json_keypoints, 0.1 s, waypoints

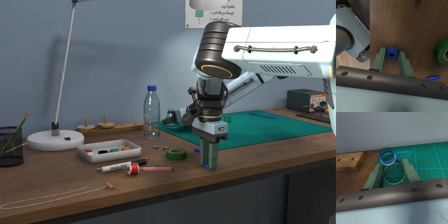R 594 -606 26, 78 -49 -38, -54 -84 -1, 49. L 376 -164 15, -1 0 -100, 66 -75 0, 31. Camera 209 965 382, 24 -95 -20, -97 -25 1
{"right": {"points": [500.1, -546.6, 71.3, 612.7, -576.3, 26.0, 575.4, -634.9, 25.1]}, "left": {"points": [376.7, -164.3, 134.8, 392.8, -183.2, 14.7, 359.2, -145.1, 15.0]}}

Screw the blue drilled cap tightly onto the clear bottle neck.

{"right": {"points": [499.7, -543.0, 74.7, 610.5, -576.1, 29.6, 575.9, -629.5, 28.6]}, "left": {"points": [375.6, -162.9, 138.3, 390.1, -180.2, 18.3, 359.7, -145.8, 18.4]}}
